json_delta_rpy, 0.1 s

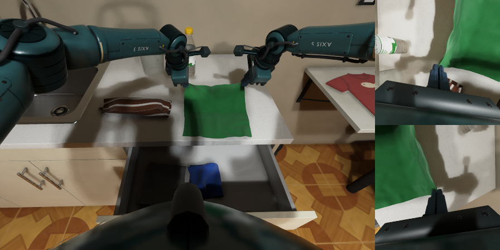R 666 -210 1020, 41 16 -90, 91 -1 42, 2. L 664 9 1017, 40 -16 -90, -91 1 -41, 2. Base. Head 0 48. Camera 109 0 1402, 67 0 -74, 0 -100 0

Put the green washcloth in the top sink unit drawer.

{"right": {"position": {"x": -11.8, "y": -0.9, "z": 1.1}, "rotation": {"roll": 0.1, "pitch": -0.6, "yaw": 0.0}, "grip": 0.03}, "left": {"position": {"x": -11.0, "y": -0.2, "z": 1.3}, "rotation": {"roll": 0.0, "pitch": -0.8, "yaw": 0.0}, "grip": 0.03}}
